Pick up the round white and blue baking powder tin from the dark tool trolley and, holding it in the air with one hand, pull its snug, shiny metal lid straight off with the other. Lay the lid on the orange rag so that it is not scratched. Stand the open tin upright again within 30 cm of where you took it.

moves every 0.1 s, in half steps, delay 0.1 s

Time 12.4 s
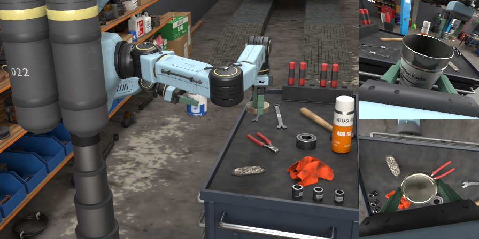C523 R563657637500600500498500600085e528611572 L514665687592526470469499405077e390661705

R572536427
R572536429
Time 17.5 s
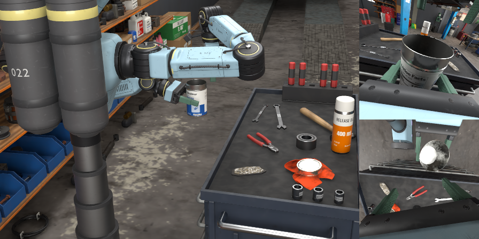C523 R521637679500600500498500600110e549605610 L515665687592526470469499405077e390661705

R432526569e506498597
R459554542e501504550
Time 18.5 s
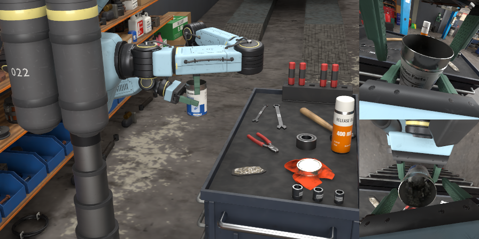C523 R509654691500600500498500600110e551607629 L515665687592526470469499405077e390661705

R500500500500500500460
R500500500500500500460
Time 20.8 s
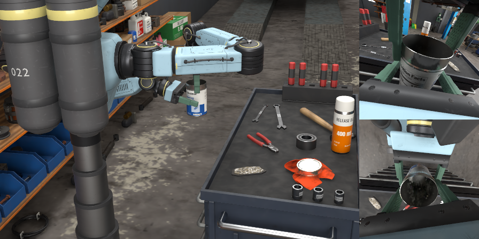C523 R509654691499600500498500600078e551607628 L515665688592526471470499405099e390661706

hold
hold
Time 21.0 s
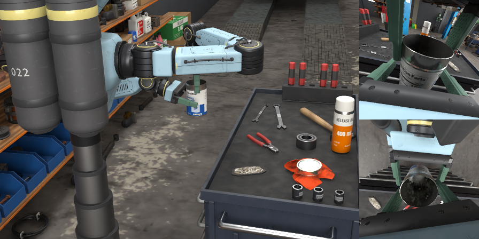C523 R509654691499600500498500600078e551607628 L515665688592526471470499405110e390661706

R504498500 L496500500
R518498498 L482498502
R539500494 L465494508
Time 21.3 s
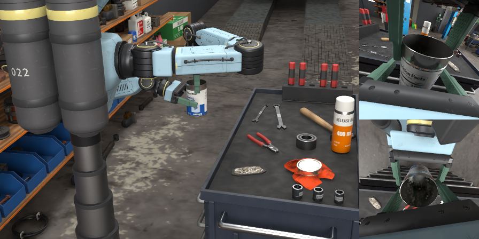C523 R510654691499600500498500600078e551607628 L514665688592526471470499405110e389661706

R563500493 L444492516
R581500491 L425492522
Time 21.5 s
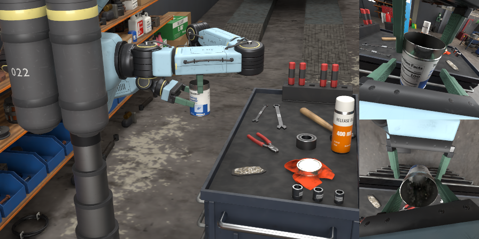C523 R514655690499600500498500600078e551607625 L510664689592526471470499405110e386662707

R594500488 L417494525e421506528
R596500488 L423492524
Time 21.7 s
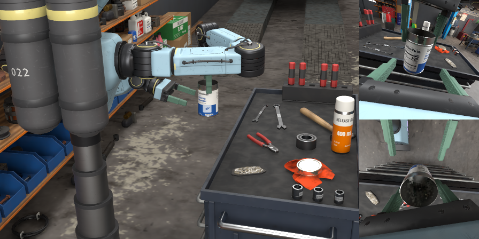C523 R523655689499600500498500600078e551607619 L502664691592526471470499405110e378664709

R596500488 L442494518
R598502489500500498500 L460498512
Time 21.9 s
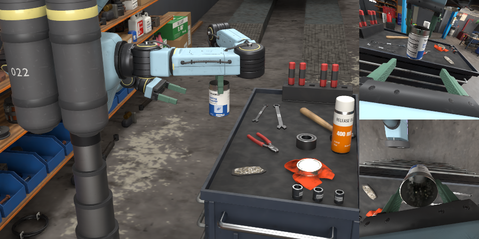C523 R534655688499600500498500600078e550606615 L494663694592526471470499405110e370664712

R598502489 L481498506
R598500489
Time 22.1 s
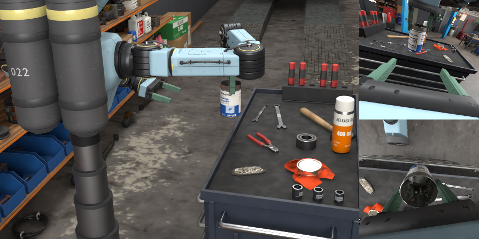C523 R545655687499600500498500600078e549606612 L489662695592526471470499405110e365665712

R598500489
R598502489
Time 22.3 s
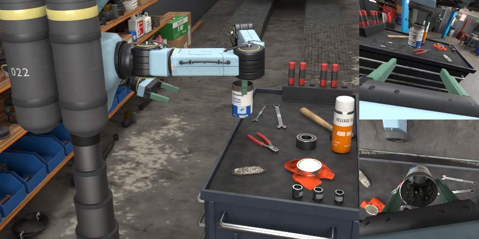C523 R553656686500600500498500600078e549606611 L488662696592526471470499405110e364665713

R596500490
R596500490
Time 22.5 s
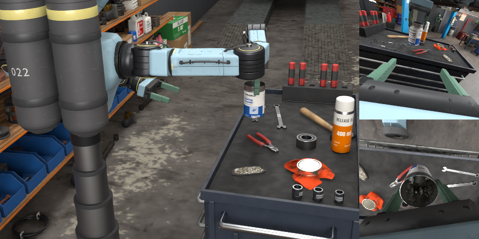C523 R567656684500600500498500600078e549606611 L488662696592526471470499405110e365665713

R596502490
R596510490
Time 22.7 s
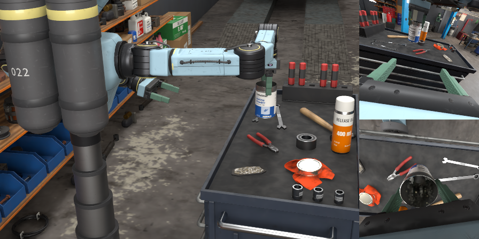C523 R577656683500600500498500600078e550606613 L488662696592526471470499405110e365665713

R587528491
R573548494
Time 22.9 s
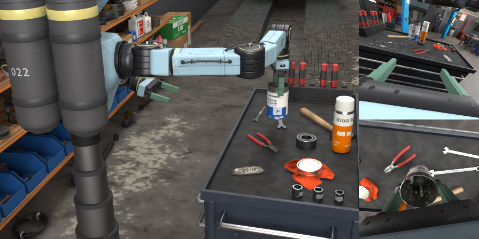C523 R586657682500600501498499600078e550607617 L488662696592526471470499405110e365664713

R547562497
R522566498
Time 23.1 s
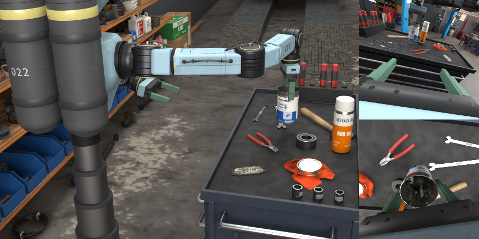C523 R595661681500600501498499600078e551608621 L488662696592526471470499405110e365665713

R508552501
R500534502
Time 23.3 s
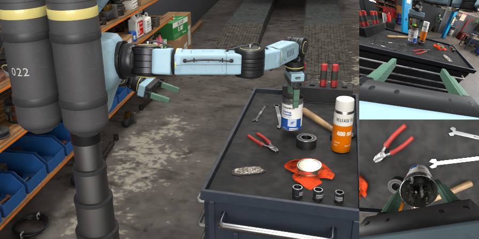C523 R600670681500600501498499600078e551610623 L488662696592526471470499405110e365665713

R500522502
R500514500
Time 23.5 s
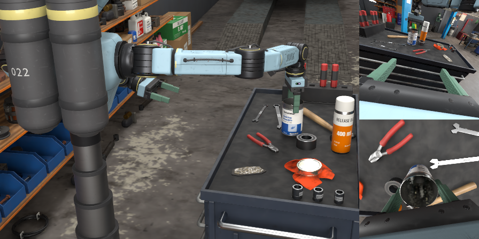C523 R600674681500600501498499600078e551611624 L488662696592526470470499405110e365664713

R498506500
hold
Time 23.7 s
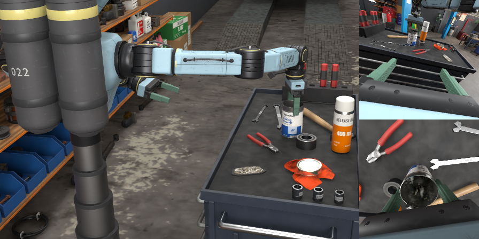C523 R600676681500600501499499600078e551611625 L488662696592526470470499405110e365664713

hold
hold
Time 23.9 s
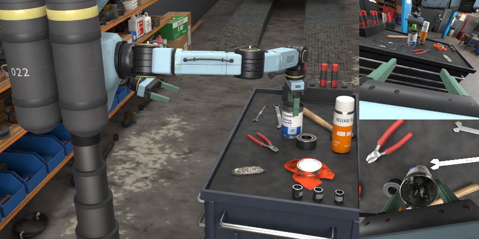C523 R600677681500600501499499600078e551611624 L488662696592526470470499405110e365664713

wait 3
R500498502
hold
hold
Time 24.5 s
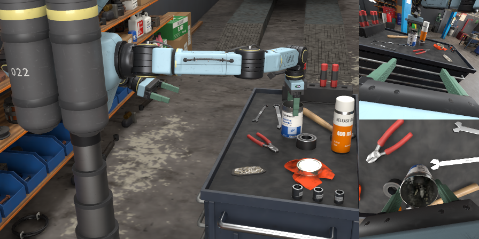C523 R600677681500600500499500600078e551611625 L488662696592526470470499405110e365664713

hold
R500502500
R500506500
R500500500
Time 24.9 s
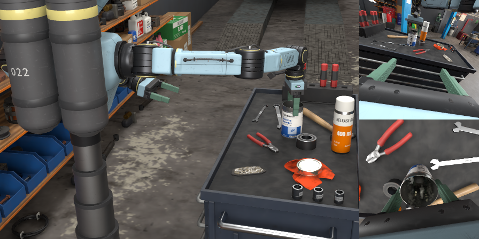C523 R600677681500600501499499600078e551611625 L488662696592526470470499405110e365664713

hold
hold
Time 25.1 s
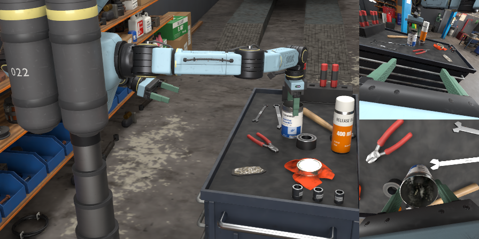C523 R600677681500600501498499600078e551611625 L488662696592526470470499405110e365664713

hold
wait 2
R500500500500500500533
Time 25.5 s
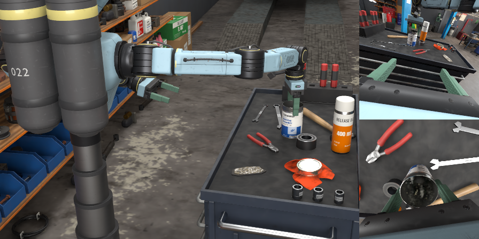C523 R600677681500600501499499600078e551611625 L488662696592526470470499405110e365664713

hold
hold
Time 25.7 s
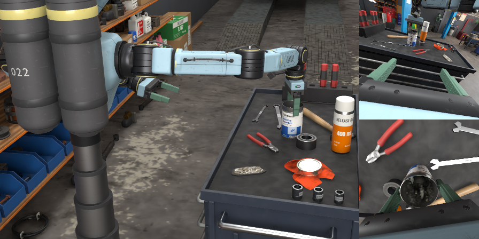C523 R600677681500600501499499600091e551611625 L488662696592526470470499405110e365664713

hold
hold
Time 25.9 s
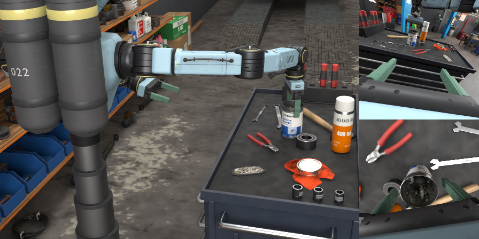C523 R600677681500600501499499600110e551611625 L488662696592526470470499405110e365664713

R498488500
R498470500
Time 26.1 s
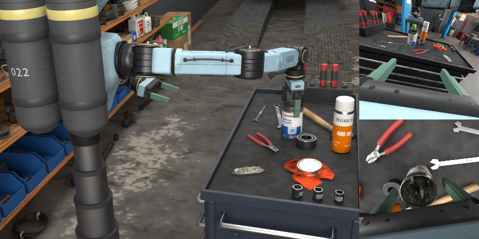C523 R600676681500600501498499600110e551611625 L488662696592526470470499405110e365664713

R494446497
R489426495
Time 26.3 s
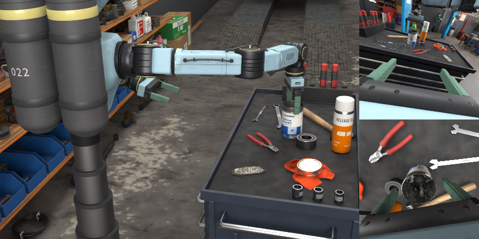C523 R600672681500600501498499600110e551611624 L488662696592526470470499405110e365664713

R481416492
R473418489
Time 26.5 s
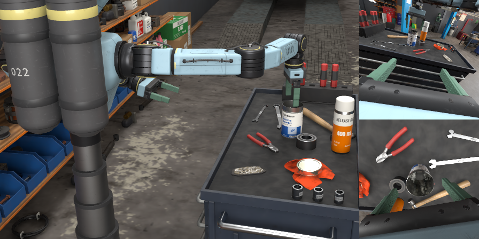C523 R598663680500600501498499600110e551609622 L488662696592526470470499405110e365664713

R473432489
R481452492
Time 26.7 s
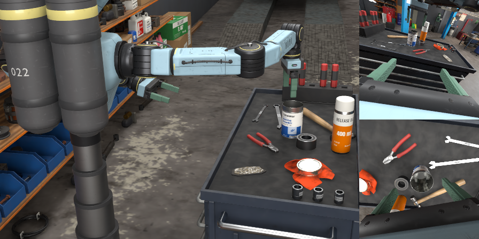C523 R595654679501600501498499600110e551607619 L488662696592526470470499405110e365664713

R490476497
R496492500
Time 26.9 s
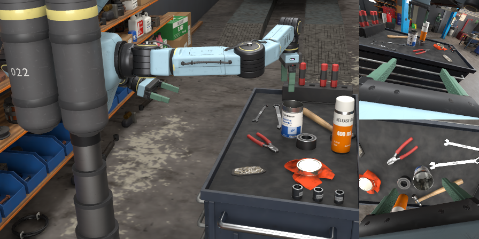C523 R593649678501600501498499600110e550606617 L488662696592526470470499405110e365664713

hold
hold
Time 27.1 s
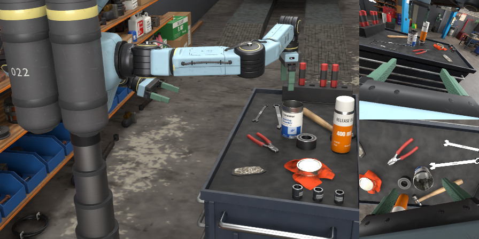C523 R593649678500600501498499600110e550606617 L488662696592526470470499405110e365664713

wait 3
R502502500
hold
R500502500
